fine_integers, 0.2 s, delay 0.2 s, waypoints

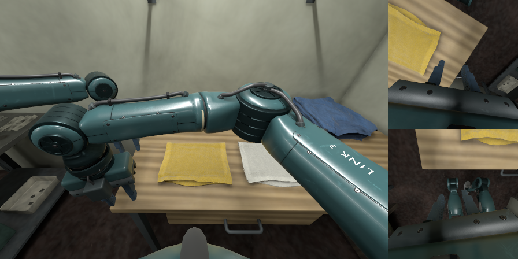R 290 171 939, 3 -8 -100, 23 -97 8, 39. L 456 212 935, 0 -6 -100, -23 97 -6, 40. Base. Head 0 38. Camera 116 0 1278, 79 0 -62, 0 -100 0
29000,17142,93871,30422,3606,264,3932,45569,21184,93516,3652,-31131,963,3982,0,0,0,16,6633

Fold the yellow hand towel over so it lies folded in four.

29047,17049,93865,30381,3764,287,3932,45579,21143,93490,3779,-31170,1023,3982,4415,998,-861,16,6470
